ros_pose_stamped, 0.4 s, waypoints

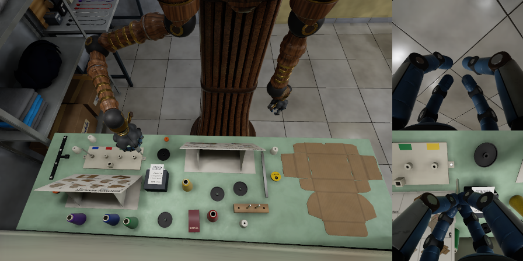R 437 -498 990, 0 1 -100, 71 71 1, 1, tips 0 -8 178, 10 0 179, 0 13 179, -10 0 179. L -178 441 426, 0 0 -100, 0 -100 0, 30, tips 0 24 178, 25 0 179, 0 -25 179, -25 0 179. Base. Camera 845 -108 1975, -46 -7 -89, -6 100 -5
right_pose: {position: {x: 0.4373, y: -0.4979, z: 0.9899}, orientation: {x: -0.382, y: -0.924, z: -0.004, w: 0.000}}
right_gripper: {position: 0.0010}
right_thumb: {thumb_x: 0.0000, thumb_y: -0.0078, thumb_z: 0.1785}
right_index: {index_x: 0.0102, index_y: 0.0000, index_z: 0.1787}
right_middle: {middle_x: 0.0000, middle_y: 0.0128, middle_z: 0.1787}
right_ring: {ring_x: -0.0098, ring_y: 0.0005, ring_z: 0.1786}
left_pose: {position: {x: -0.1781, y: 0.4413, z: 0.4256}, orientation: {x: -1.000, y: 0.000, z: 0.001, w: 0.000}}
left_gripper: {position: 0.0295}
left_thumb: {thumb_x: 0.0000, thumb_y: 0.0244, thumb_z: 0.1784}
left_index: {index_x: 0.0246, index_y: 0.0000, index_z: 0.1787}
left_middle: {middle_x: 0.0000, middle_y: -0.0247, middle_z: 0.1788}
left_ring: {ring_x: -0.0245, ring_y: -0.0001, ring_z: 0.1787}
base: {forward: 0.0000, left: 0.0000, turn_left: 0.000}

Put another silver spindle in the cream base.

right_pose: {position: {x: 0.4159, y: -0.6477, z: 0.9762}, orientation: {x: -0.382, y: -0.924, z: -0.002, w: 0.000}}
right_gripper: {position: 0.0000}
right_thumb: {thumb_x: 0.0000, thumb_y: 0.0152, thumb_z: 0.1625}
right_index: {index_x: -0.0238, index_y: 0.0020, index_z: 0.1517}
right_middle: {middle_x: 0.0008, middle_y: -0.0232, middle_z: 0.1508}
right_ring: {ring_x: 0.0242, ring_y: 0.0013, ring_z: 0.1526}
left_pose: {position: {x: -0.1778, y: 0.4414, z: 0.4256}, orientation: {x: -1.000, y: 0.000, z: 0.000, w: -0.001}}
left_gripper: {position: 0.0302}
left_thumb: {thumb_x: 0.0000, thumb_y: 0.0253, thumb_z: 0.1783}
left_ring: {ring_x: -0.0246, ring_y: -0.0001, ring_z: 0.1787}
